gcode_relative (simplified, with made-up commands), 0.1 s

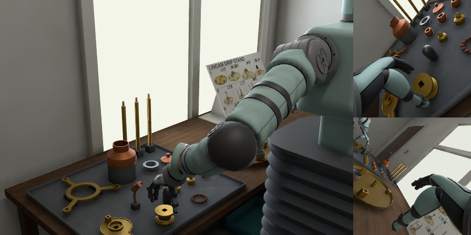R 377 -371 150, 36 52 -78, 44 64 63, 81, tips 13 -10 103, 20 89 104, 5 90 105. L 296 397 64, 0 0 -100, -100 -1 0, 72, tips 13 3 105, 20 -81 105, 5 -81 106. Base. Camera -409 1063 698, 66 -66 -36, -71 -70 0

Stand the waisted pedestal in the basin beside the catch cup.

T2 G91 G1 X0.0 Y0.0 Z-5.0 A0.0 B0.0 C0.0 S69.3
T2 M100 (thumb) 0.0 -2.0 0.0
T2 M100 (index) 0.0 3.2 0.0
T2 M100 (middle) 0.0 2.2 0.0
